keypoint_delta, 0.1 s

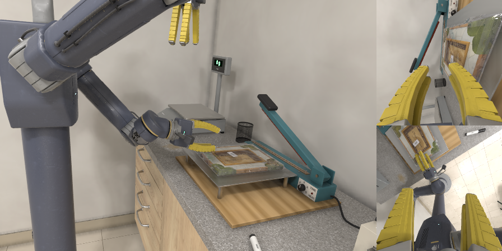R -10 4 803, 0 100 3, -27 3 -96, 104. L 116 318 904, 93 22 31, -15 96 -23, 43. Camera 479, 2 29 96, 100 -7 0

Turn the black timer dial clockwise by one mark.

R529525490527498459479501562 L530482535508469492496547480
